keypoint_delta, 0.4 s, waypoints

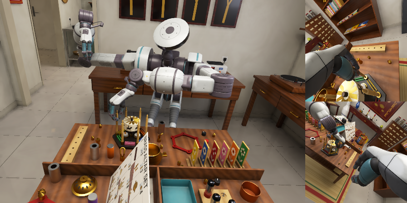R -382 321 1232, 0 100 0, 13 0 -99, 24, tips 21 35 153, 30 80 155, 6 81 154. L -153 579 945, -1 100 -5, 71 4 70, 0, tips 23 -51 152, 30 -69 152, 5 -72 152. Base. Camera 1475, 4 44 90, 100 -8 0

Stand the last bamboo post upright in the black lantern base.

R501500499t501499500i500500500m500500500 L501510499497500502497500502t499491497i500503499m500505498 B500500500
